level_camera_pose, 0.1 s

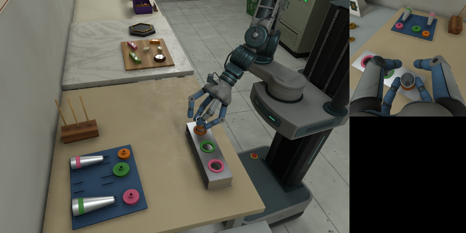R 98 617 674, -56 69 -46, -7 51 86, 50, tips 0 -33 156, 33 0 156, 0 36 157, -37 0 157. Base. Camera 735, 1 67 74, 100 -2 0
R525654418444569454493551586050t500500500i500500500m500500500r500500500 B500500500

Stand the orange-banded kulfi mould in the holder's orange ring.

R525656419444569455494551586046m500496499r504500499
